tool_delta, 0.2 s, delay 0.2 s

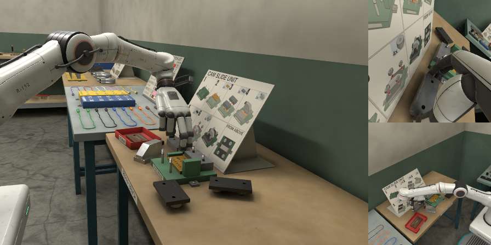R -8 359 1055, 0 100 0, 38 0 -93, 101, tips 22 7 177, 33 129 178, 9 129 178, -14 57 85, -30 58 76. Base. Camera 389, 1 26 97, 100 -4 0

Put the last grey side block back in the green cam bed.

R500500488500500500485t503549493i498474499m500474496r500502496l500501496 B500500500
